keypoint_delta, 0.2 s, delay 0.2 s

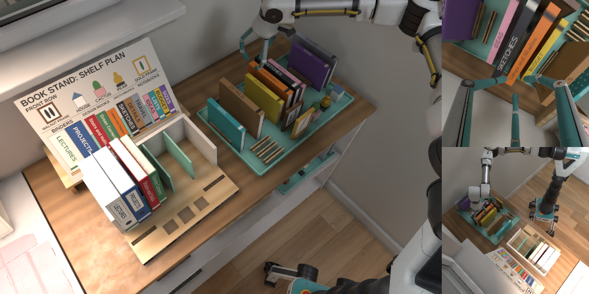R 121 815 856, -11 99 11, -76 -1 -65, 44, tips 0 -29 200, 25 14 200, -25 14 199. Base. Camera 1007, 0 85 52, 100 0 0

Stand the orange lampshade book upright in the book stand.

R501506503506500502499501497t500500500i500500500m500500500 B500500500
